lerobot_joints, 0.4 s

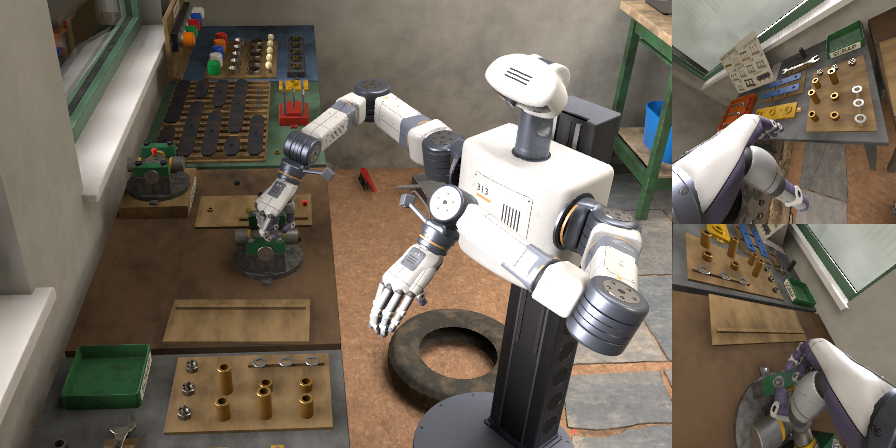R joints 78 103 -79 126 82 -52 16, 414 -421 109, 0 0 -100, 98 18 -1, 14, tips 17 26 106, 17 68 108, 6 44 74, -10 40 66, -22 39 59. L joints 102 35 -80 123 70 -97 85, 476 73 220, 0 0 -100, -100 0 0, 96, tips 15 12 123, 21 -106 124, 4 -106 125, -13 -107 122, -28 -104 102. Torso joints 600. Base. Camera 1245 862 1085, -53 -67 -52, -79 61 1
{"right_j1.pos": 77.9, "right_j2.pos": 103.4, "right_j3.pos": -79.1, "right_j4.pos": 126.0, "right_j5.pos": 82.3, "right_j6.pos": -52.0, "right_j7.pos": 15.9, "right_grip.pos": 15, "right_thumb_x.pos": 16.7, "right_thumb_y.pos": 26.4, "right_thumb_z.pos": 106.4, "right_index_x.pos": 17.1, "right_index_y.pos": 67.7, "right_index_z.pos": 107.8, "right_middle_x.pos": 6.5, "right_middle_y.pos": 43.9, "right_middle_z.pos": 73.6, "right_ring_x.pos": -9.7, "right_ring_y.pos": 40.3, "right_ring_z.pos": 66.0, "right_little_x.pos": -21.6, "right_little_y.pos": 38.8, "right_little_z.pos": 59.3, "left_j1.pos": 101.6, "left_j2.pos": 35.0, "left_j3.pos": -80.2, "left_j4.pos": 123.1, "left_j5.pos": 69.9, "left_j6.pos": -96.7, "left_j7.pos": 85.1, "left_grip.pos": 100, "left_thumb_x.pos": 15.1, "left_thumb_y.pos": 12.0, "left_thumb_z.pos": 123.1, "left_index_x.pos": 21.1, "left_index_y.pos": -105.7, "left_index_z.pos": 124.2, "left_middle_x.pos": 4.0, "left_middle_y.pos": -106.2, "left_middle_z.pos": 125.3, "left_ring_x.pos": -12.5, "left_ring_y.pos": -106.9, "left_ring_z.pos": 121.6, "left_little_x.pos": -28.1, "left_little_y.pos": -104.4, "left_little_z.pos": 102.2, "t1.pos": 600.1, "forward.pos": 0.0, "left.pos": 0.0, "turn_left.pos": 0.0}

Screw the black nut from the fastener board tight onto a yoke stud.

{"right_j1.pos": 78.8, "right_j2.pos": 103.4, "right_j3.pos": -76.9, "right_j4.pos": 125.9, "right_j5.pos": 84.2, "right_j6.pos": -54.6, "right_j7.pos": 15.4, "right_grip.pos": 15, "right_thumb_x.pos": 16.7, "right_thumb_y.pos": 26.5, "right_thumb_z.pos": 106.3, "right_index_x.pos": 17.0, "right_index_y.pos": 67.7, "right_index_z.pos": 107.8, "right_middle_x.pos": 6.5, "right_middle_y.pos": 43.9, "right_middle_z.pos": 73.4, "right_ring_x.pos": -9.7, "right_ring_y.pos": 39.9, "right_ring_z.pos": 66.0, "right_little_x.pos": -21.4, "right_little_y.pos": 38.9, "right_little_z.pos": 59.4, "left_j1.pos": 101.6, "left_j2.pos": 35.0, "left_j3.pos": -80.2, "left_j4.pos": 123.1, "left_j5.pos": 69.9, "left_j6.pos": -96.7, "left_j7.pos": 85.1, "left_grip.pos": 100, "left_thumb_x.pos": 15.1, "left_thumb_y.pos": 12.0, "left_thumb_z.pos": 123.1, "left_index_x.pos": 21.1, "left_index_y.pos": -105.7, "left_index_z.pos": 124.2, "left_middle_x.pos": 4.0, "left_middle_y.pos": -106.2, "left_middle_z.pos": 125.3, "left_ring_x.pos": -12.5, "left_ring_y.pos": -106.9, "left_ring_z.pos": 121.6, "left_little_x.pos": -28.1, "left_little_y.pos": -104.4, "left_little_z.pos": 102.2, "t1.pos": 600.1, "forward.pos": -0.1, "left.pos": 0.1, "turn_left.pos": 0.0}
